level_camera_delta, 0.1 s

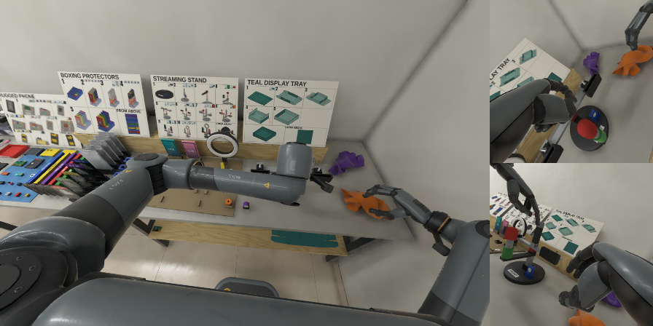R 441 526 259, -46 81 37, -19 -49 85, 36, tips 17 20 124, 26 73 125, 6 73 125, -15 73 121. L 184 460 322, 1 100 5, -57 4 -82, 0, tips 39 -80 94, 30 -113 119, 6 -40 72, -13 -37 68. Head 6 50. Camera 708, 0 77 64, 100 0 0

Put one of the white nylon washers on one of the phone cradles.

R500500500500500500501t500500500i500500500m500500500r500500500 L500500500t497503501i499503502m500500493r500499492
